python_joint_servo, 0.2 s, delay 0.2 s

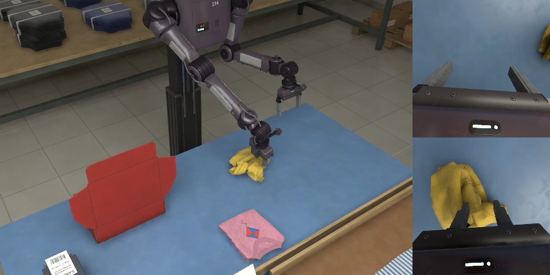R joints 48 -15 5 13 -5 -70 -76, 565 -2 74, -18 24 -95, 98 3 -18, 46. L joints -12 -5 14 110 -4 -89 -10, 411 289 150, 14 0 -99, 0 -100 0, 110. Torso joints 931. Base. Camera 1726 -1052 1350, -67 44 -60, 55 83 -1
right.servo_j([0.845, -0.268, 0.081, 0.235, -0.083, -1.230, -1.332])
right.gripper.move(0.046)
left.servo_j([-0.206, -0.086, 0.237, 1.913, -0.075, -1.555, -0.175])
left.gripper.move(0.110)
torso.move(0.931)
base.move(0.000, 0.000, 0.000)

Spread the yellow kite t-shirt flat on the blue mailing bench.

right.servo_j([0.624, -0.229, -0.070, 0.566, -0.322, -1.239, -1.087])
left.servo_j([-0.204, -0.086, 0.237, 1.913, -0.075, -1.557, -0.176])
torso.move(0.930)
